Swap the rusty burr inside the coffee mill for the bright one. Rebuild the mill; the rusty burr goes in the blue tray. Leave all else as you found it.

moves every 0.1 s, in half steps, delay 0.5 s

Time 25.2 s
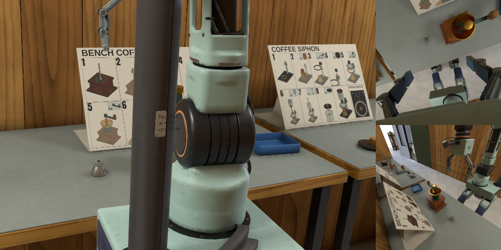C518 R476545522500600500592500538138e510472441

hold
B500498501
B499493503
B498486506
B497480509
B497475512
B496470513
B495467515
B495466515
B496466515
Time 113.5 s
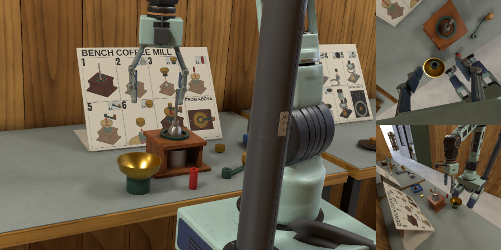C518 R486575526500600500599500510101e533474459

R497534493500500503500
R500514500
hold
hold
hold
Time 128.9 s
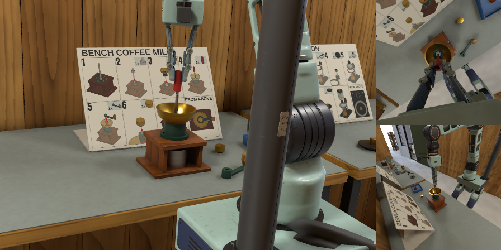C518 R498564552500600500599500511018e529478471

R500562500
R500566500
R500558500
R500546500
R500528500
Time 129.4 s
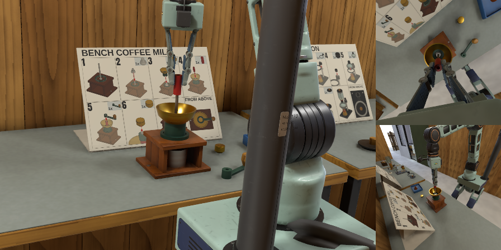C518 R498567552500600500599500511018e529478471

R500518500
R500510500
hold
hold
R500502500500500500520
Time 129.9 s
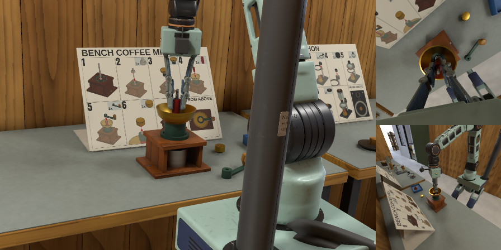C518 R498582552500600500599500511018e527480475

hold
hold
hold
hold
hold
R500484500
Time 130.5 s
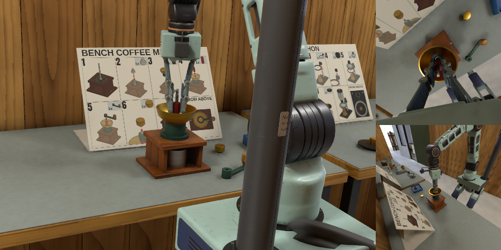C518 R498584552500600500599500511018e527480476

R500460500
R500436500
R500422500
R510424500500506500500
R526440499498514499500
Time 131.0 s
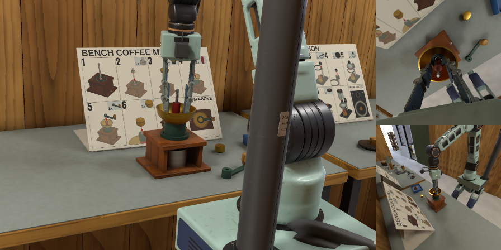C518 R498584552500600500599500511038e526480476

R550470496498522499500
R575506492500528500500
R590534488500534500497
R590554491500534500500
R582568492500534500500
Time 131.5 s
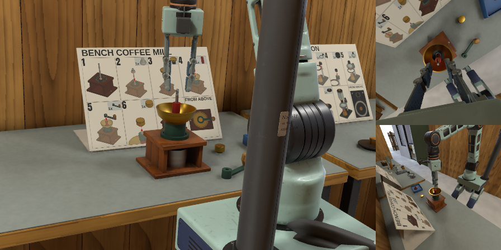C518 R499568551500600501600500509038e529478471

R575574492500534500500
R570580491498534499500
R559586493500534497500
R548592495501534498500
R538594495501532498500
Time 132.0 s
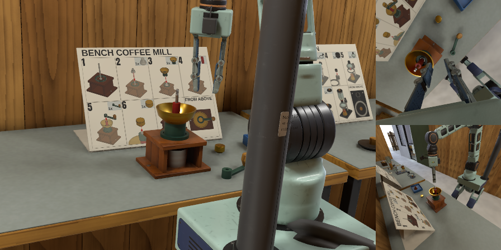C518 R519570550500600500598500482035e535476467

R527586497501528498500e481520540
R513564499500522500500
R504538498500514500500
R501514498
hold
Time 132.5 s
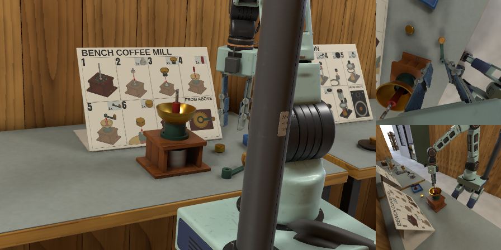C518 R536593548500600500588500452035e536478473

hold
hold
R499518502
R499538502
R500550500
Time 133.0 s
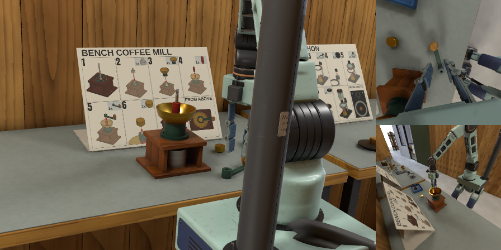C518 R540608547500600499578500437035e533481481

R501550498
R500538500
R500526500
R500514500
hold
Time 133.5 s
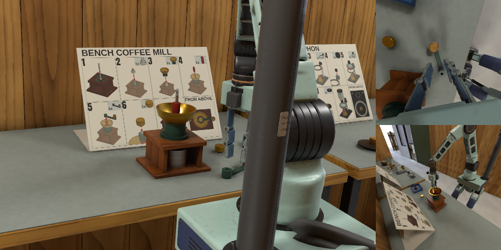C518 R539613547500600499578499438035e532483483

hold
R501500498502500501472
hold
hold
hold
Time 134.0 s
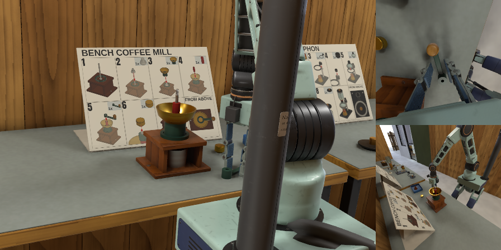C518 R540621547500600499578500438035e531487489

hold
hold
hold
hold
R499488502
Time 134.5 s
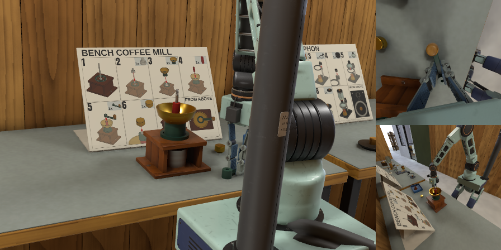C518 R540621547500600500578500438014e531486489

R499472502
R499442502500506500500
R496416502498512499500
R489398502498516499500
R485394504500516500500
R478396506500516500500
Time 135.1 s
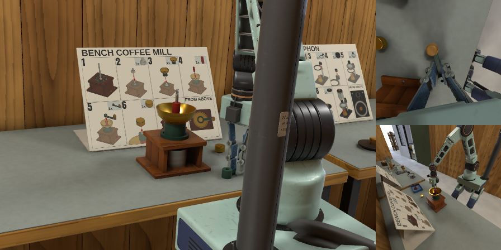C518 R540621547500600500578500438013e532486488

R471396509498516499500
R462398512498518499500
R455406514500518500500
R443412518500516500500
R433420521500516500500
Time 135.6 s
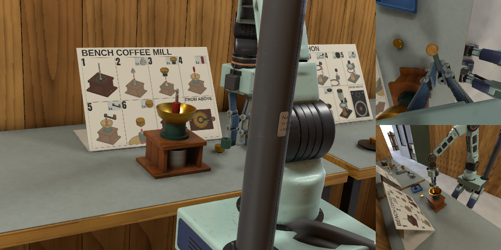C518 R538598548500600500571501430013e533479475

R421438524500516500500
R417458526499514502500
R432494520499512502500
R452522515500510500500
R477526508
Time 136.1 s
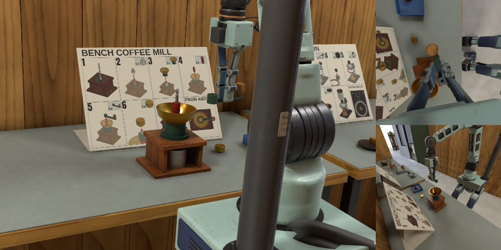C518 R527572551500600501559500419013e534476467

R493518503
hold
hold
hold
R500502500
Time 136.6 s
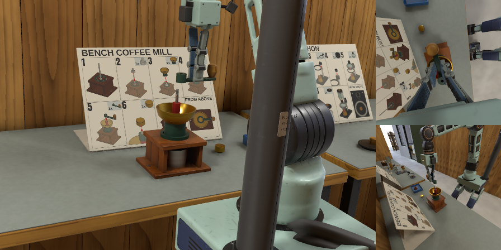C518 R508565557500600499548499412013e527479473

R500506500
R500510500
R500510500
R500512500
R498512499
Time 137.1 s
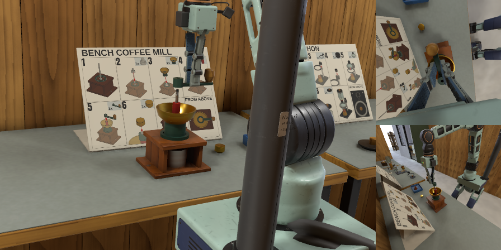C518 R508567557500600500548500412013e526480473

R500510500
R500510500
R500510500
R500510500
R501510498
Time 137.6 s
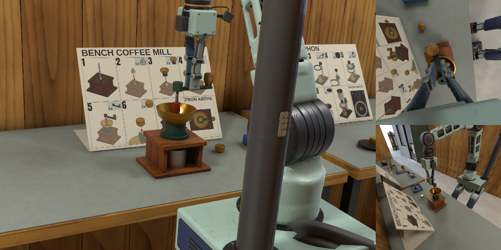C518 R507570557500600500548500412013e526480474

R501512498
R500510500
R500510500
R500510500
R500510500
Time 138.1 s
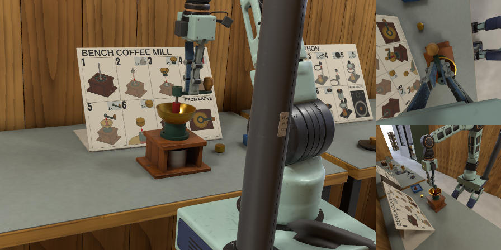C518 R507573557500600500548500412013e525480474

R500510500
R500510500
R500508500
R500498500
hold
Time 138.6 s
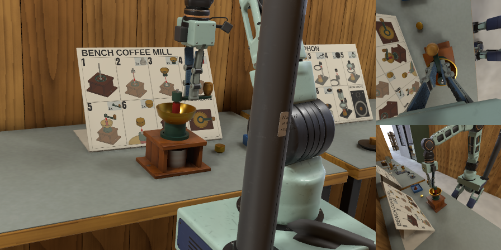C518 R507576557500600500548500412013e525481475

hold
hold
hold
hold
R500500500500500500521
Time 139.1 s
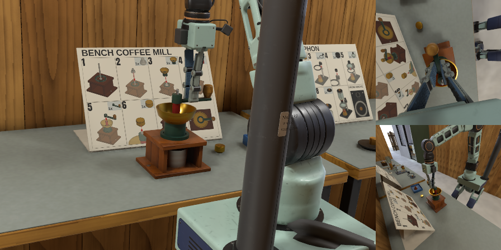C518 R507577557500600500548500412013e525481475

hold
hold
hold
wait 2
R500498500
R500484500
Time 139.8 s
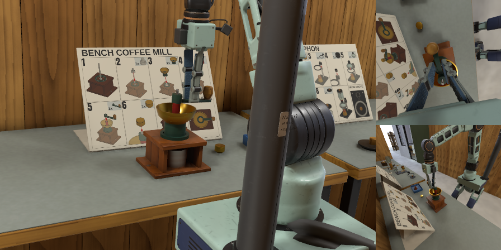C518 R507577557500600500548500412027e524481475

R500466500
R501448498
R502438501500498500500
R507446507500486500500
R514458518500472500500
R521470525500466500500
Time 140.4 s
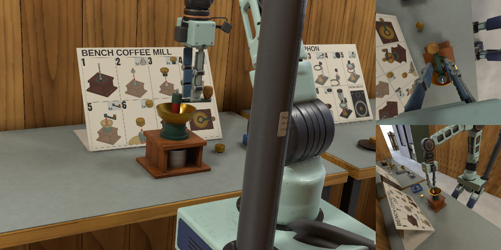C518 R507575557500600500548500412034e525481475

R527478531500462500500
R531486535499462502500
R532494538499462502503
R532502538500462500500
R532510538501462498504
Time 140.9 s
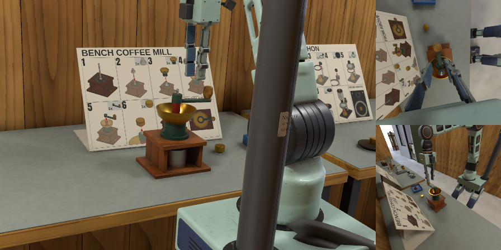C518 R510561559500600500560500420034e527479474

R530518534500462500500
R528526533500462500500
R526532529500462500500
R523536526502462501503
R521540522503462500500
